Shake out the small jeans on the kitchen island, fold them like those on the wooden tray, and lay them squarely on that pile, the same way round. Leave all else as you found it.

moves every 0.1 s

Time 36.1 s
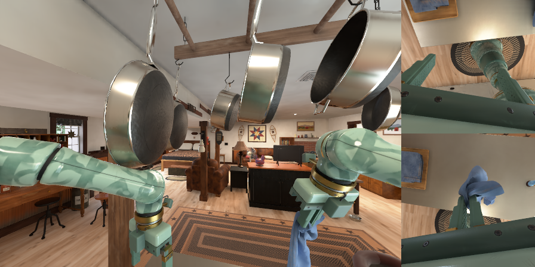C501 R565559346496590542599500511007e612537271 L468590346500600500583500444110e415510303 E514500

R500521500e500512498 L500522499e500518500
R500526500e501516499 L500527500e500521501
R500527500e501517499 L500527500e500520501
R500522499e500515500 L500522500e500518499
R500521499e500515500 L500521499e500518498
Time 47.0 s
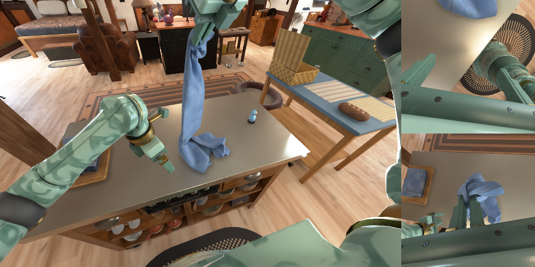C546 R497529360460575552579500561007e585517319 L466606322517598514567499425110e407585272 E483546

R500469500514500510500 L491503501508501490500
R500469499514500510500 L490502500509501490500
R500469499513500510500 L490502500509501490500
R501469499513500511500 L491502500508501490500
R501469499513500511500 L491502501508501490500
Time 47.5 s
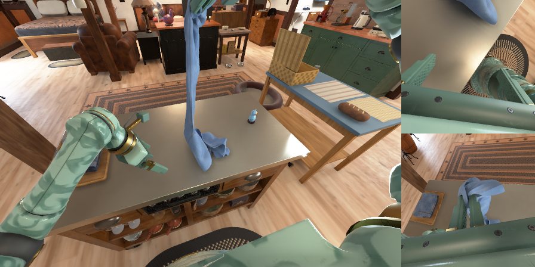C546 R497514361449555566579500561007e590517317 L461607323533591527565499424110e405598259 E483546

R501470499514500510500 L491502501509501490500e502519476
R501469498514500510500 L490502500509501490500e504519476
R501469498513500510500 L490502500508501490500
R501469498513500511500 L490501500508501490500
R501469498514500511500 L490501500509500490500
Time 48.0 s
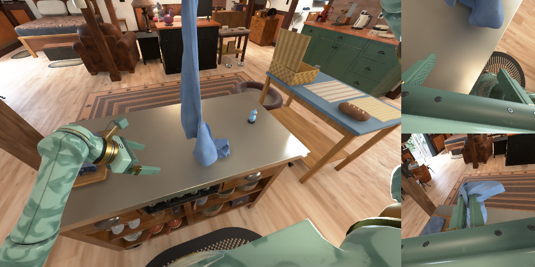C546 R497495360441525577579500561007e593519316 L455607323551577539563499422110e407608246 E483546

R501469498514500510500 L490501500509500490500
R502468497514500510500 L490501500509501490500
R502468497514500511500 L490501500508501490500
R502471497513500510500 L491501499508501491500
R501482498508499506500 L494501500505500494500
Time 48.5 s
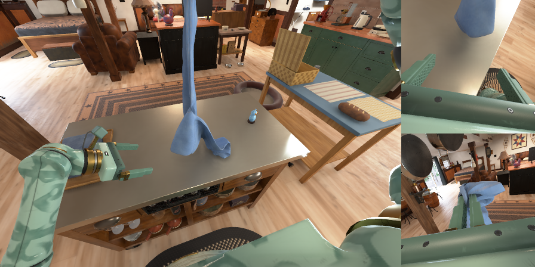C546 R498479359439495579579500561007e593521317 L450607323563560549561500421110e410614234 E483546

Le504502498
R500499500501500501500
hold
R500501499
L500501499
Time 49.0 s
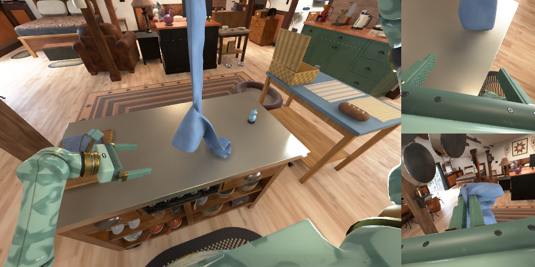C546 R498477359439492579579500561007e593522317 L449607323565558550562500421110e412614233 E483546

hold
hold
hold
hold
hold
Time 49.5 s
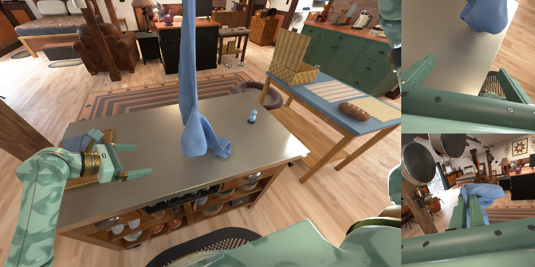C546 R498477359439492579579500561007e593522317 L450607323565558550562500421110e412614233 E483546

hold
hold
hold
hold
hold
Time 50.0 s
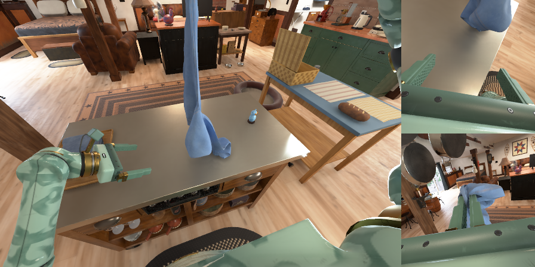C546 R498477359439492579579500561007e593522317 L450607323565558550562500421110e412614233 E483546

hold
hold
hold
hold
hold
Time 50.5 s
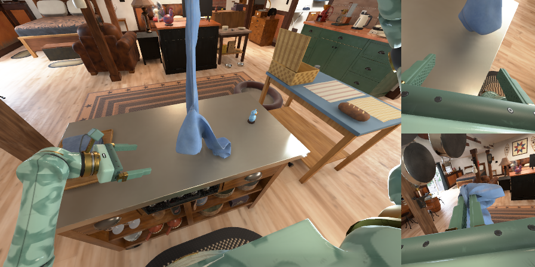C546 R498477359439492579579500561007e593522317 L450607323565558550562500421110e412614233 E483546

hold
hold
hold
hold
hold
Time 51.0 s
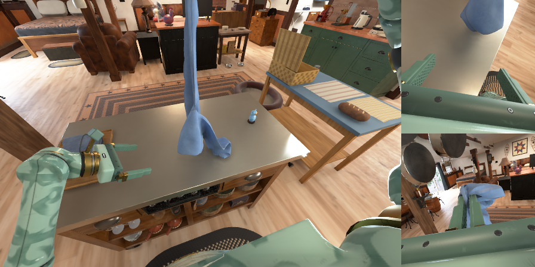C546 R498477359439492579579500561007e593522317 L450607323565558550562500421110e412614233 E483546

hold
hold
hold
hold
hold
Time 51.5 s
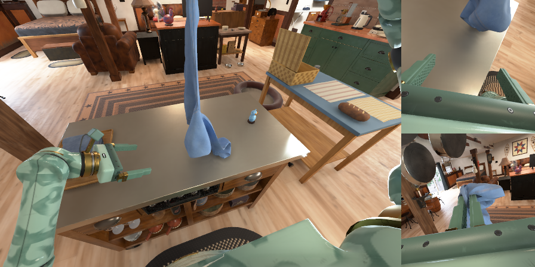C546 R498477359439492579579500561007e593522317 L450607323565558550562500421110e412614233 E483546

hold
hold
hold
hold
hold
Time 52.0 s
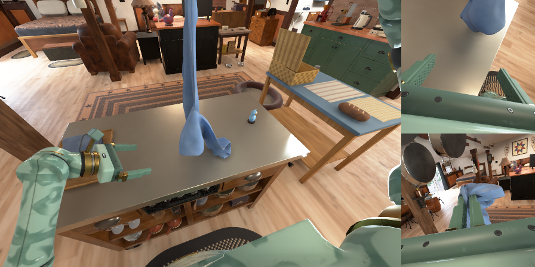C546 R498477359439492579579500561007e593522317 L450607323565558550562500421110e412614233 E483546

hold
hold
hold
hold
hold
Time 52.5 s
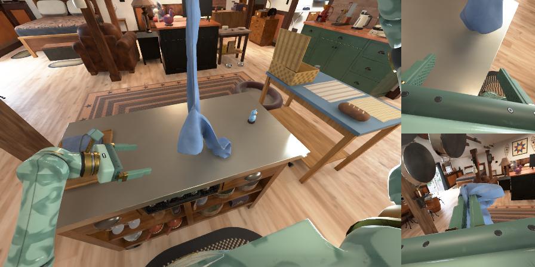C546 R498477359439492579579500561007e593522317 L450607323565558550562500421110e412614233 E483546

hold
hold
hold
hold
hold
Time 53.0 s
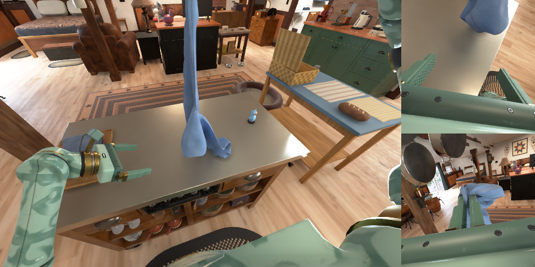C546 R498477359439492579579500561007e593522317 L450607323565558550562500421110e412614233 E483546

L504506509504502496493
L509511519507503491485
L511514524508504489500
L511514524508504489493
L511514524508504489500
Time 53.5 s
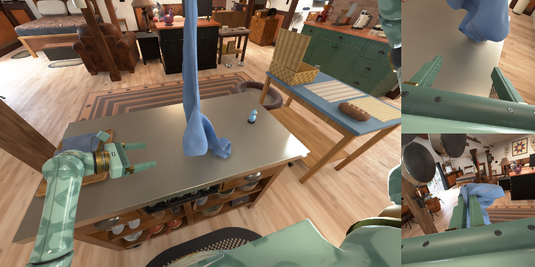C546 R498477359439492579579500561007e593522317 L453611331573545551557500418088e421617237 E483546

L510512522507503490500
L506508514505501493500
hold
hold
hold
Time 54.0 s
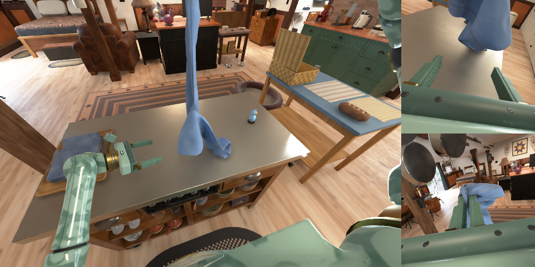C546 R498477359439492579579500561007e593522317 L456615338580531552554500416088e426617240 E483546

L500501500
hold
L500501501
Le502499503
hold
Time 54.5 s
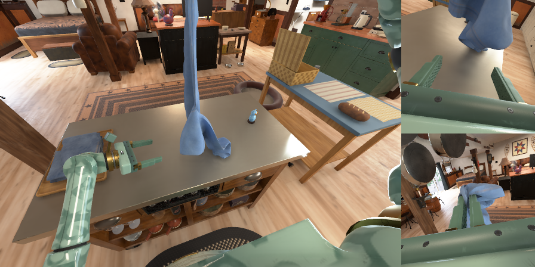C546 R498477359439492579579500561007e593522317 L456615338580531552554500416088e426617241 E483546

hold
hold
hold
hold
hold
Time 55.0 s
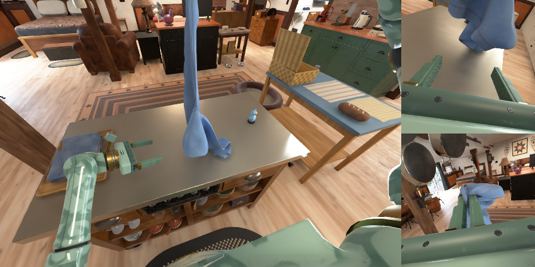C546 R498477359439492579579500561007e593522317 L456615338580531552554500416088e427617241 E483546

hold
hold
hold
hold
hold
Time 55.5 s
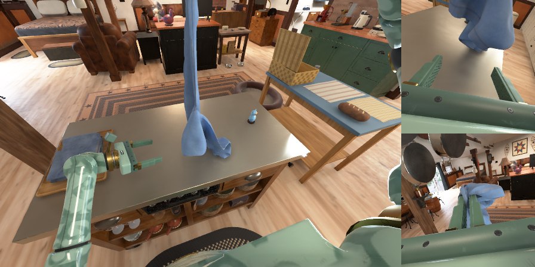C546 R498477359439492579579500561007e593522317 L456615338580531552554500416088e427617241 E483546

hold
hold
hold
hold
hold
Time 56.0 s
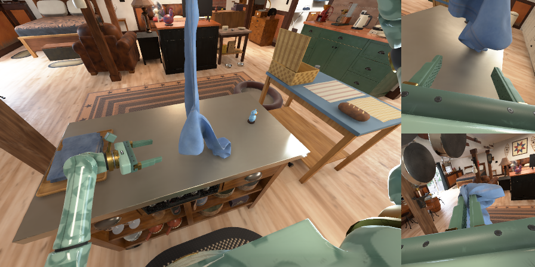C546 R498477359439492579579500561007e593522317 L456615338580531552554500416088e427617241 E483546

hold
hold
hold
hold
hold
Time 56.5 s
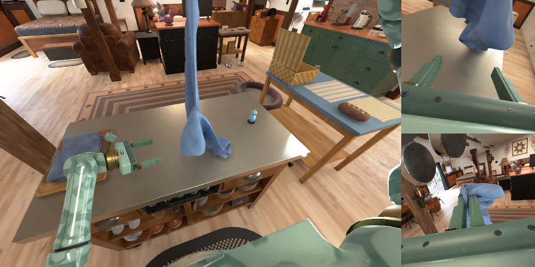C546 R498477359439492579579500561007e593522317 L456615338580531552554500416088e427617241 E483546

hold
hold
hold
hold
hold
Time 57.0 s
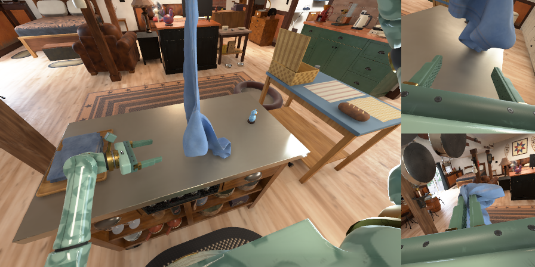C546 R498477359439492579579500561007e593522317 L456615338580531552554500416088e427617241 E483546

hold
hold
hold
hold
hold
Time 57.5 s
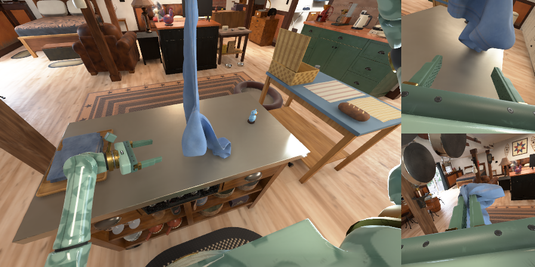C546 R498477359439492579579500561007e593522317 L456615338580531552554500416088e427617241 E483546

hold
hold
hold
hold
hold
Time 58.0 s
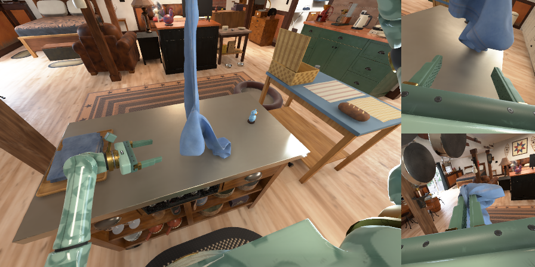C546 R498477359439492579579500561007e593522317 L456615338580531552554500416088e427617241 E483546

hold
hold
hold
hold
hold
hold
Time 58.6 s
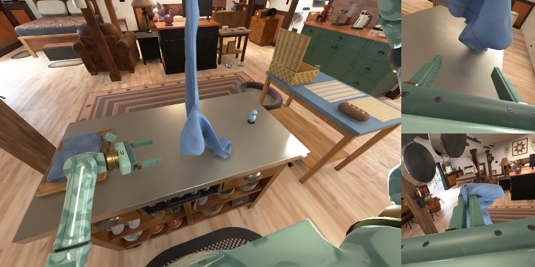C546 R498477359439492579579500561007e593522317 L456615338580531552554500416088e427617241 E483546

hold
hold
hold
hold
hold
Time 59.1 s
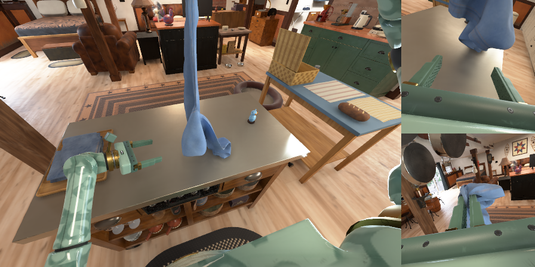C546 R498477359439492579579500561007e593522317 L456615338580531552554500416088e427617241 E483546

hold
hold
hold
hold
hold
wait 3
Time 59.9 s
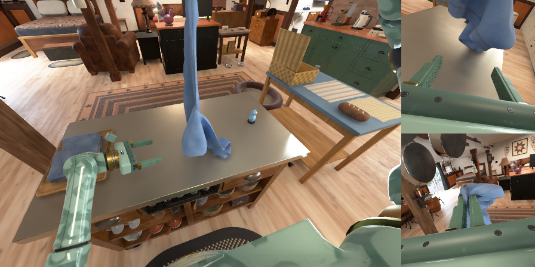C546 R498477359439492579579500561007e593522317 L456615338580531552554500416088e427617241 E483546

hold
hold
hold
hold
hold
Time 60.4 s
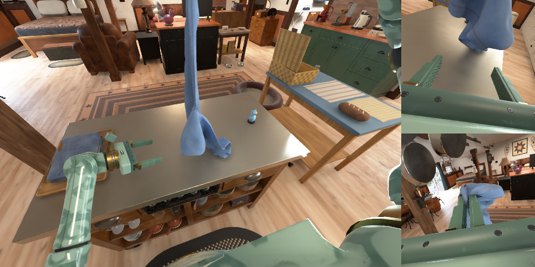C546 R498477359439492579579500561007e593522317 L456615338580531552554500416088e427617241 E483546

hold
hold
hold
hold
hold
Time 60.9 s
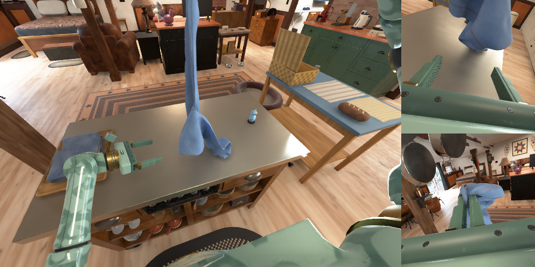C546 R498477359439492579579500561007e593522317 L456615338580531552554500416088e427617241 E483546

hold
hold
hold
hold
hold
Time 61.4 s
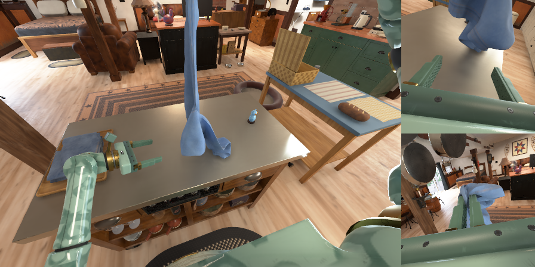C546 R498477359439492579579500561007e593522317 L456615338580531552554500416088e427617241 E483546

hold
hold
hold
hold
hold
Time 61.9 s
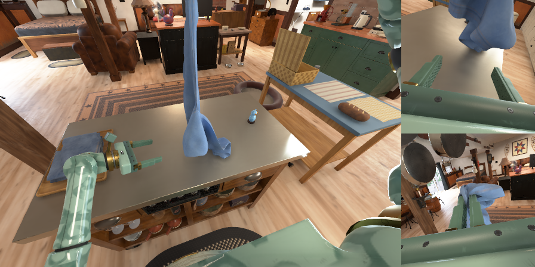C546 R498477359439492579579500561007e593522317 L456615338580531552554500416088e427617241 E483546

hold
L505502495501495499497
L509502491502489498500
L511502489503486497500
L511501489503485497496
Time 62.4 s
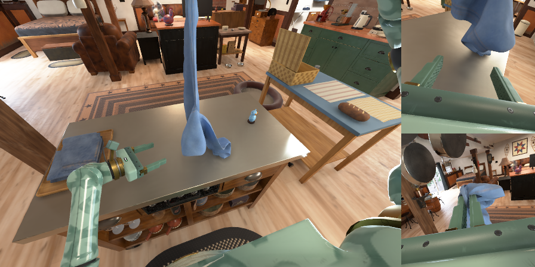C546 R498477359439492579579500561007e593522317 L460616335572527564566501425081e434620233 E483546

L510502489503485497500
L508503490503486497500e530504472
L505502494502491498500e509502481
Le488501492
L501501499e480501496
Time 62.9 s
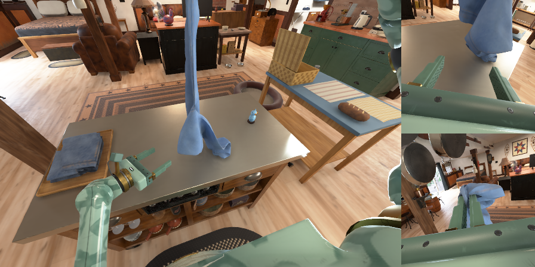C546 R498477359439492579579500561007e593522317 L463616332561523576578501437081e443623221 E483546

L503502496501496499497e497501490
L507502492502491498500
L507501492502491499500e517500482
Le496500490
L500502499500499500500e481500497
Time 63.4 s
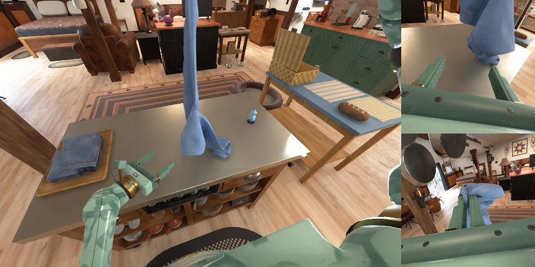C546 R498477359439492579579500561007e593522317 L465616329553520582584501445078e444623214 E483546

L502502497501496498500e496500492
L506502492502491498500
L507501492502491498500e518498483
L504501496e493499492
L500502499e475500498
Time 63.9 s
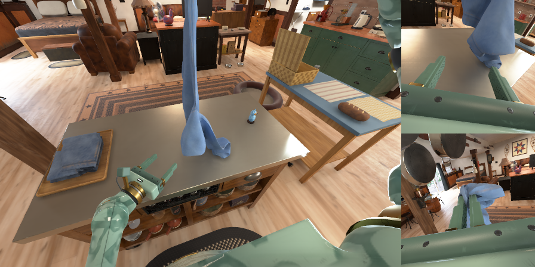C546 R498477359439492579579500561007e593522317 L467617327545517588589500454078e445622208 E483546

L499502500500500500497e470500501
L505502498501496500500e490500496
L513503495503490499500e526499486
L513503495503489499500e533498485
L507501497e508499494
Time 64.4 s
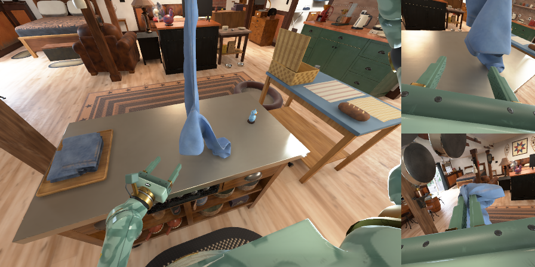C546 R498477359439492579579500561007e593522317 L471617326535514593594501465075e445622204 E483546

L501501499501498500500e486500501
L499502500e483501502
L506503497502494499497e511499494
L514503495503489499500e543495486
L513502495502490499500e534495489
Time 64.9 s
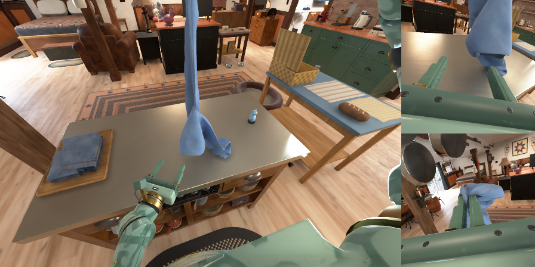C546 R498477359439492579579500561007e593522317 L475618324525511596597501474072e448621201 E483546

L505501498501496500500e503499498
Le484503503
L499502500e479503505
Le478502506
Le477501508
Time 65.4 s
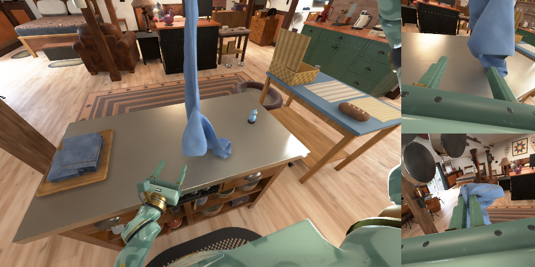C546 R498477359439492579579500561007e593522317 L476618324524511597597501476072e443622202 E483546

Le476501509
L503501498501497499500e494501503
L509502496503491499500e535498489
L513503494503489499500e551495484
L510502496502493500500e525497493
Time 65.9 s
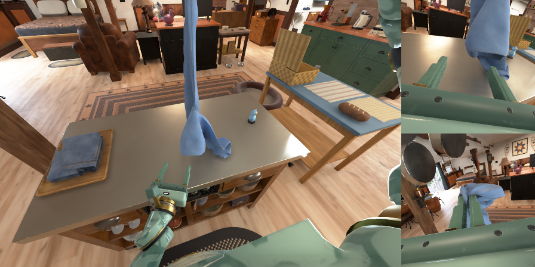C546 R498477359439492579579500561007e593522317 L479618323513507599599501487072e450621200 E483546

Le491501505
L498502500e473504511
L499502499e468504514
L501502499500500500496e467503517
L506502497501495499500e491501509
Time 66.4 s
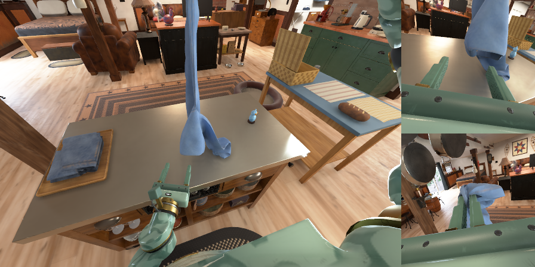C546 R498477359439492579579500561007e593522317 L479618323512507599599501488068e440622204 E483546

L512504495503489499500e527499496
L513503494503489499500
hold
L501501499
hold
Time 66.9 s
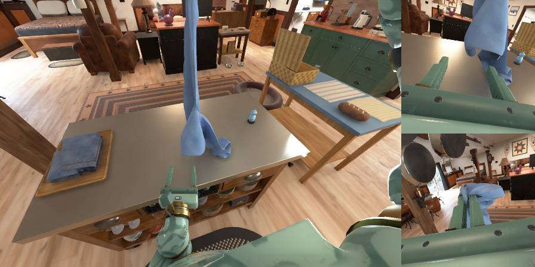C546 R498477359439492579579500561007e593522317 L483619321500504600600500500068e449621202 E483546

hold
hold
hold
L501502498
hold
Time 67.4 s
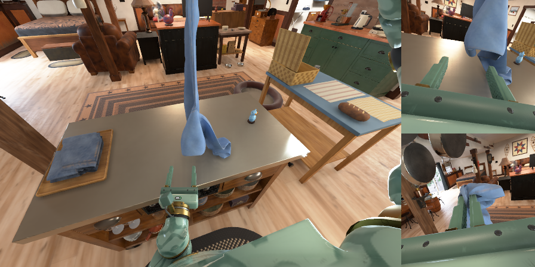C546 R498477359439492579579500561007e593522317 L483619321500504600600500500068e449621202 E483546

hold
hold
hold
hold
hold
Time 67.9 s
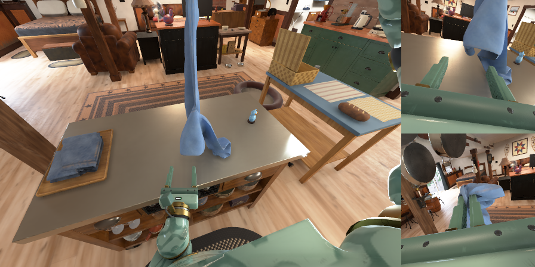C546 R498477359439492579579500561007e593522317 L483619321500504600600500500068e449621202 E483546

hold
hold
hold
hold
hold
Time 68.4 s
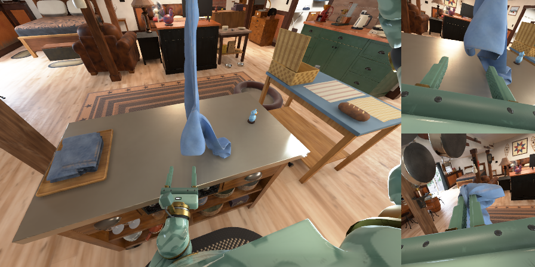C546 R498477359439492579579500561007e593522317 L483619321500504600600500500068e449621202 E483546

hold
hold
hold
L501501508
L501502517
L501502521
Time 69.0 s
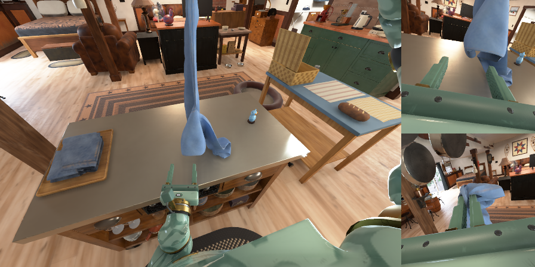C546 R498477359439492579579500561007e593522317 L484619324500503600600500500068e450622206 E483546

L501502520
L502502520e498501523
L502502520e493501526
L501502520e494501525
L501502520e496500523
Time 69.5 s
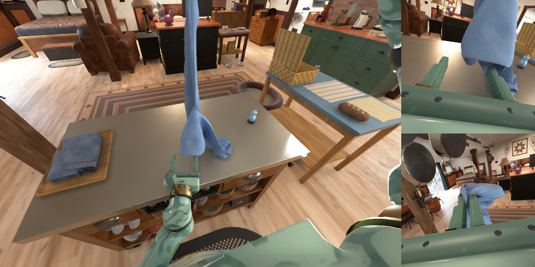C546 R498477359439492579579500561007e593522317 L484619335500503600600500500068e449622217 E483546

L502502520e497499523
L502502520e497498523
L502502520e497497523
L501502520e497496523
L501502520e498496522
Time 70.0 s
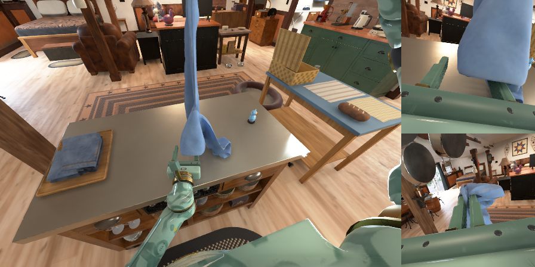C546 R498477359439492579579500561007e593522317 L485620346500503600600500500068e448621229 E483546

L502502518e497496521
L502501511
L500501504
hold
hold
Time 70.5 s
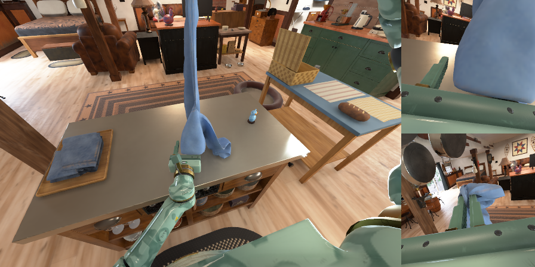C546 R498477359439492579579500561007e593522317 L485620351500504600600500500068e447620235 E483546

hold
hold
L500502500
hold
hold
L500501500
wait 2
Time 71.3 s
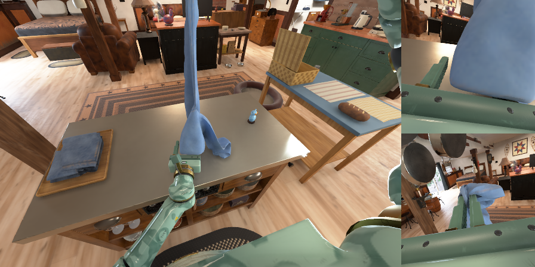C546 R498477359439492579579500561007e593522317 L485620352500504600600500500068e447620235 E483546

L500501500500501500481
hold
hold
hold
L500501499500499500484
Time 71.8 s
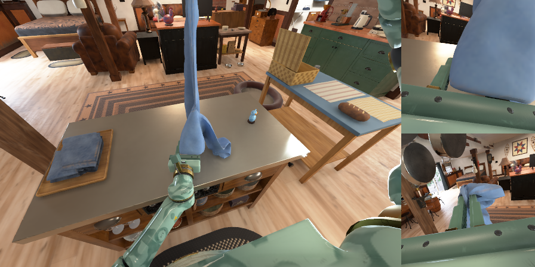C546 R498477359439492579579500561007e593522317 L485620352501504600600500499049e446620235 E483546

hold
hold
L500501500
L500501500500500500490
L500501500500500500490
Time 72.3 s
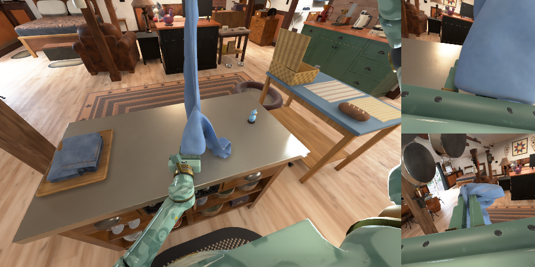C546 R498477359439492579579500561007e593522317 L485620352500504600600500500023e447620235 E483546

L500501500501500500494
hold
L500501499500500500497
hold
hold
